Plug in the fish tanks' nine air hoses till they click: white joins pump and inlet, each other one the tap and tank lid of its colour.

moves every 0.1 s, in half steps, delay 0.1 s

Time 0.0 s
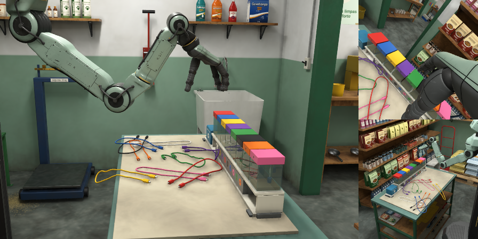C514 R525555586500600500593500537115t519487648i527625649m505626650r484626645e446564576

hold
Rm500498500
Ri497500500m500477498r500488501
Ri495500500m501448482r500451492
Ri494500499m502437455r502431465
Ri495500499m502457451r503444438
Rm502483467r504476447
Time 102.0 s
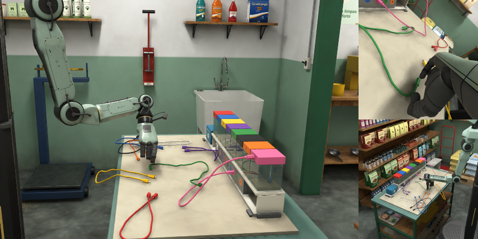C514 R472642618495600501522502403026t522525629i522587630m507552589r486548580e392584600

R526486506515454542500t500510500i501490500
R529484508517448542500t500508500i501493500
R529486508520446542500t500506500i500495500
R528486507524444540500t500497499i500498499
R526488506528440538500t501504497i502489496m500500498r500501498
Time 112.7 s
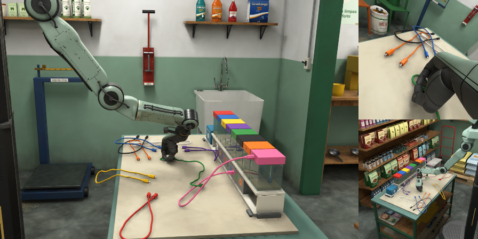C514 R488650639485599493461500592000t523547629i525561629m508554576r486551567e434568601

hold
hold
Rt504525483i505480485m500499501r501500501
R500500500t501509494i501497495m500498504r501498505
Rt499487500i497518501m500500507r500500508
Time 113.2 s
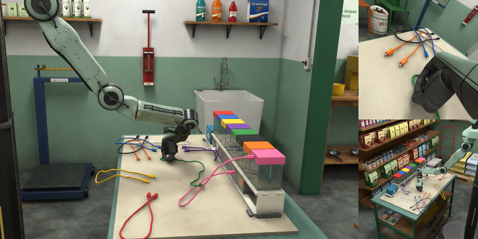C514 R488650639485599493461500592000t523547629i526561629m508554576r486551568e434568601

R500498500t499479500i497525501m500499508r500498510
Rt500477502i497524501m500500505r500499506
R498498499t500487502m500500506r500499504
R498498499t500497499i500503500m500500505
R500496500t500501499i500498501
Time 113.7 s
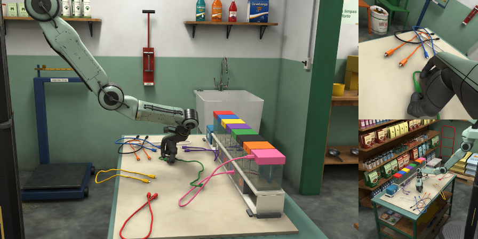C514 R488650639485599493461500592028t522524630i522590630m508553586r486549579e433568601

R500488500
R500480500
R500470500i500499500
R500464500
R500478500
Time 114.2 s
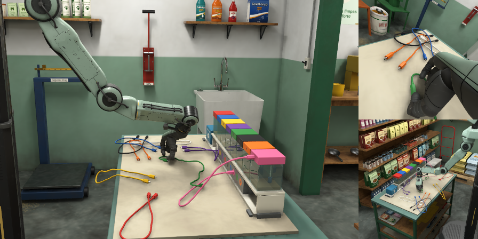C514 R488645639485599493461500592026t522525629i522588631m508553589r486549580e432569600

R500494500
hold
hold
R499496502489514507500t500504500i501496500
R498490503476532514500t500507500i501493500
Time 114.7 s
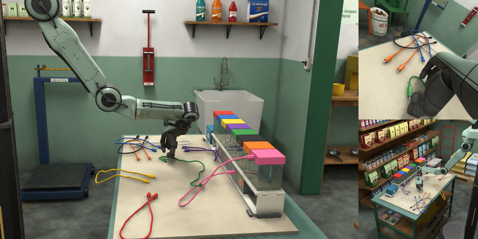C514 R488642639485599493461500592026t522525629i522587631m508553589r486549580e431569600

R495484506465544518500t500510500i501490500
R492484507459550519500t500509500i501495500
R494484508456556516500t500507500i501495500
R495484506455558515500t500497499i500498499
R496484505456560511500t501503496i502488495m500500498r500500498
